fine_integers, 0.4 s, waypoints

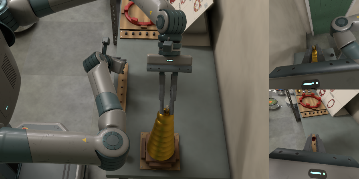R 493 268 83, 29 65 -70, 92 -40 0, 17. L 660 -110 318, -1 -71 -71, -100 1 1, 18. Base. Camera 581 -588 1134, -2 56 -83, 100 3 0
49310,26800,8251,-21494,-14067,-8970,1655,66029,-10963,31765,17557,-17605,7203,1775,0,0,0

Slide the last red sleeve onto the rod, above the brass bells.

50950,17618,15301,-21453,-14142,-8842,1071,66048,-11022,30779,17611,-17542,7307,3275,0,15,1
